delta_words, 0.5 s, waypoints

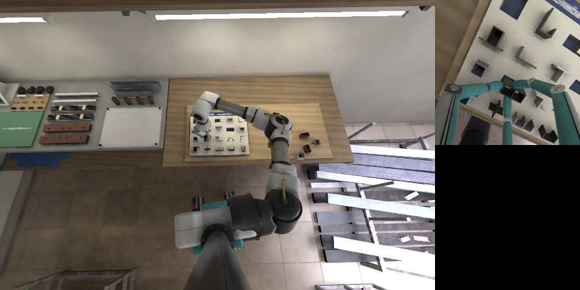R -74 1056 459, 1 100 -2, 100 -1 2, 21, tips 0 -16 199, 15 8 199, -15 8 199. Base. Camera 1976, 0 93 36, 100 0 0

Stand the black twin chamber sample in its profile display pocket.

R left 2 down 10 away 1 tipaway 0 close 15t500502499i495498499m504499499 B500500500
